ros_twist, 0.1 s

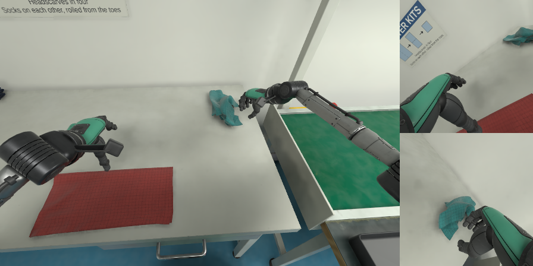R 663 -256 847, 14 7 -99, 89 42 15, 33, tips 15 23 124, 21 71 125, 4 73 125, -13 72 122, -27 75 109. L 456 201 937, 26 0 -96, -96 -1 -26, 96, tips 15 13 123, 21 -106 124, 4 -106 125, -12 -107 122, -28 -104 103. Base. Head -6 41. Camera 127 -8 1319, 68 -7 -73, -10 -100 1

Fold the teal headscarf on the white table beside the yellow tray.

right_twist: {linear: {x: 0.023, y: 0.034, z: -0.026}, angular: {x: 0.23, y: -0.50, z: 0.00}}
right_gripper: {position: 0.020}
right_thumb: {thumb_x: 0.000, thumb_y: -0.023, thumb_z: 0.004}
right_index: {index_x: 0.000, index_y: 0.018, index_z: 0.004}
right_middle: {middle_x: 0.000, middle_y: 0.000, middle_z: 0.000}
right_ring: {ring_x: 0.000, ring_y: 0.000, ring_z: 0.000}
right_little: {little_x: 0.000, little_y: 0.000, little_z: 0.000}
left_twist: {linear: {x: 0.000, y: 0.000, z: 0.000}, angular: {x: 0.00, y: 0.00, z: 0.00}}
left_gripper: {position: 0.096}
left_thumb: {thumb_x: 0.000, thumb_y: 0.000, thumb_z: 0.000}
left_index: {index_x: 0.000, index_y: 0.000, index_z: 0.000}
left_middle: {middle_x: 0.000, middle_y: 0.000, middle_z: 0.000}
left_ring: {ring_x: 0.000, ring_y: 0.000, ring_z: 0.000}
left_little: {little_x: 0.000, little_y: 0.000, little_z: 0.000}
cmd_vel: {linear: {x: 0.000, y: 0.000}, angular: {z: 0.00}}
head: {pan: 0.00, tilt: 0.00}
